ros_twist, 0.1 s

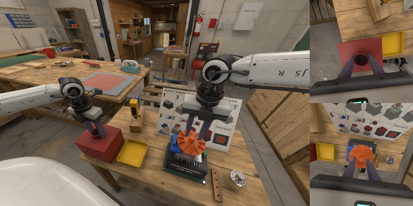R 437 23 229, 0 0 -100, 20 -98 0, 39. L 290 444 139, 0 0 -100, 20 -98 0, 54. Base. Camera 146 41 576, 70 38 -61, 47 -88 0

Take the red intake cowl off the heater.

right_twist: {linear: {x: 0.000, y: -0.001, z: -0.079}, angular: {x: 0.00, y: 0.00, z: 0.00}}
right_gripper: {position: 0.039}
left_twist: {linear: {x: -0.003, y: 0.004, z: -0.009}, angular: {x: 0.00, y: 0.00, z: 0.00}}
left_gripper: {position: 0.080}
cmd_vel: {linear: {x: 0.000, y: 0.000}, angular: {z: 0.00}}
